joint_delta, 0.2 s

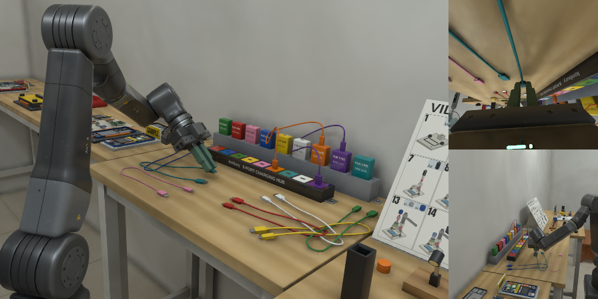R joints -34 28 90 -41 84 -56, 513 70 35, 16 -69 -71, 98 22 1, 11. Torso joints 204. Base. Camera -130 -672 385, 65 70 -29, 74 -67 4

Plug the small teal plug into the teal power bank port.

R525478478517497507489 B500500500
